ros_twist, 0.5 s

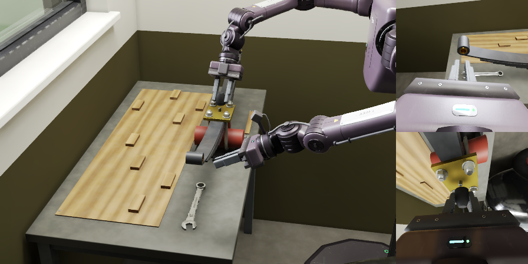R 598 -3 202, 10 55 -83, -99 17 0, 32. L 526 441 222, 90 6 -43, -1 -99 -16, 13. Base. Camera 327 1663 988, 18 -86 -48, -98 -20 -1

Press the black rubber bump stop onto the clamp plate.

right_twist: {linear: {x: 0.005, y: 0.003, z: -0.022}, angular: {x: 0.00, y: 0.00, z: 0.00}}
right_gripper: {position: 0.000}
left_twist: {linear: {x: 0.000, y: 0.000, z: 0.000}, angular: {x: 0.00, y: 0.00, z: 0.00}}
left_gripper: {position: 0.013}
cmd_vel: {linear: {x: 0.000, y: 0.000}, angular: {z: 0.000}}
